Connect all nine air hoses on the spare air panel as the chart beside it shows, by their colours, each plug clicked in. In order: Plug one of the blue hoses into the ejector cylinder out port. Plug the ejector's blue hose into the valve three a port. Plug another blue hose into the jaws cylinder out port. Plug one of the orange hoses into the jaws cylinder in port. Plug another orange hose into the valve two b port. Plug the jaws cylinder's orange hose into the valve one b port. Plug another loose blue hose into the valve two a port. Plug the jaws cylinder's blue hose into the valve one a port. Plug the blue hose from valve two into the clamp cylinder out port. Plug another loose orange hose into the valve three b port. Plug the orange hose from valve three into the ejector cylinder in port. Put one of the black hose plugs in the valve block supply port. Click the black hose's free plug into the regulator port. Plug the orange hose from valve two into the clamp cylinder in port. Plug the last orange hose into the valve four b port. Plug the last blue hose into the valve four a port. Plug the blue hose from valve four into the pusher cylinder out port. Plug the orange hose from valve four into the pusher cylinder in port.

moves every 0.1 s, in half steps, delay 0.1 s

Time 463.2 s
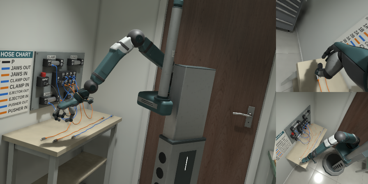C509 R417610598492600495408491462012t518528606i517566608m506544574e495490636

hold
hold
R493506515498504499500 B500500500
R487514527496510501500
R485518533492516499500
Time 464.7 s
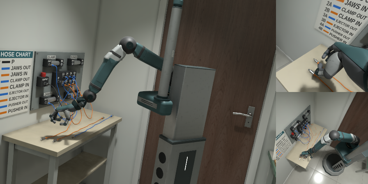C509 R405622618482592464402488517012t518528606i517566608m506544574e484503646

R475528536476526502500
R475528532478524503500
R476526528480522502500
R476524521485516501500
R479520518491510501500
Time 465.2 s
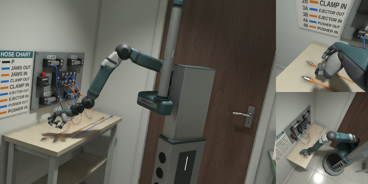C509 R399629625472583452408492539012t518528606i517566608m506544574e481511649

R487512513495506503500
hold
hold
hold
hold
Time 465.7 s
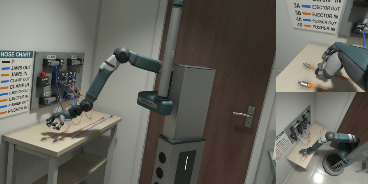C509 R396632627468580449411493544012t518528606i517566608m506544574e479515651

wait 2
R494510485500498500500
R489522471500496500500
R482534458500494500500
R481540451500494500500
R484542461500494500500
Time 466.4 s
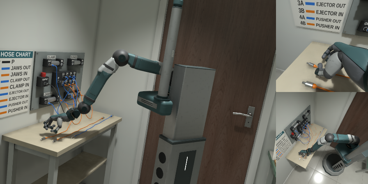C509 R393637620470580448409493541012t518528606i517566608m506544574e478524646

R489540475
R494530485
R498518493
R501508498500500500500
hold
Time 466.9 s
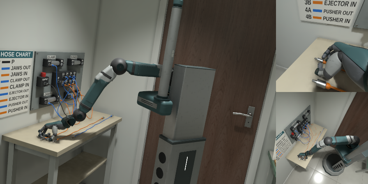C509 R390645615472580447408493539011t518529606i517566608m506544574e477532645

Rt499499501
hold
hold
R499504502t498498501
Rt499503501i501495500
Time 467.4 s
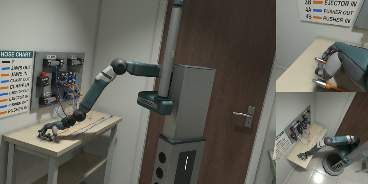C509 R390645614472580447408493539011t518529606i517566608m506544574e477532645

hold
Ri501495500
Rt499503500i500495500
Rt499502500i500495500
Rt499502500i500495500
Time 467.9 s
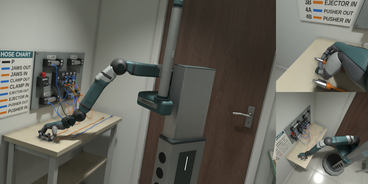C509 R390645614472580447408493539004t518533606i518559608m506544574e477532645

Rt499500499i500497498
Rt500507496i502492495m500500498
Rt501513494i503487492m500500497
Rt501515493i503486492m500500497
Rm500500497
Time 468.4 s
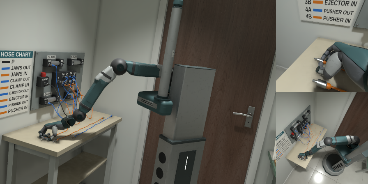C509 R390645614472580447408493539002t518534605i519557607m506544572e477532645

Ri503486492m500500497
Rm500500497
Rm500500497
hold
Rm499496501
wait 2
Rm500497503
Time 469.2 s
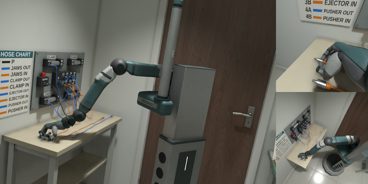C509 R390645615472580447408493539000t518534606i519557608m506539570e477532645

hold
Rm500497503
Rm500498503
hold
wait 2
R508494501
